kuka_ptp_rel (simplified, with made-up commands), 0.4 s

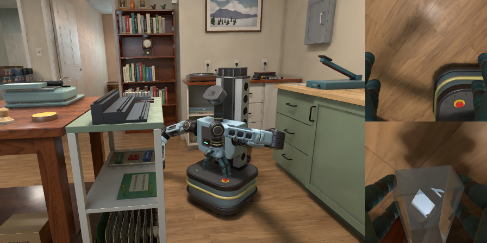R joints 20 73 -63 113 -152 66 145, 378 -392 86, 26 -31 -91, 2 95 -32, 60, tips 19 -38 131, 19 38 131, -19 40 131, -19 -37 131. L joints 121 60 -100 105 -71 103 -45, 438 269 473, 0 0 -100, 0 -100 0, 112, tips 19 66 131, 19 -66 131, -19 -66 131, -19 66 131. Torso joints 53. Base. Camera 1339 928 1005, -69 -68 -24, -70 72 -2

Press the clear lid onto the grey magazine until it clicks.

R: PTP_REL {A1 -0.40, A2 2.16, A3 0.41, A4 2.21, A5 0.94, A6 0.37, A7 0.67}
R: GRIP(45.7)
